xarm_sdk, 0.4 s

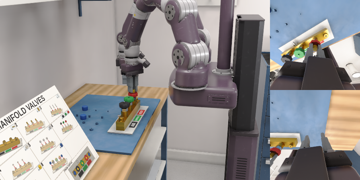R 426 -253 121, 0 0 -100, 21 -98 0, 41. L 343 -77 131, 0 0 -100, -65 -76 0, 16. Base. Camera -32 1356 590, 23 -93 -30, -97 -24 -2
right.set_servo_cartesian([425.7, -252.7, 120.5, -179.9, 0.2, 12.1])
right.set_gripper_position(373)
left.set_servo_cartesian([342.6, -77.1, 131.1, 179.8, 0.0, -40.2])
left.set_gripper_position(149)
base.move(0.0, 0.0, 0.0)

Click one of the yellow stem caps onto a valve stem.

right.set_servo_cartesian([425.3, -252.4, 120.9, -179.9, 0.1, 12.1])
left.set_servo_cartesian([342.6, -77.1, 135.4, 179.9, 0.1, -40.2])
left.set_gripper_position(267)
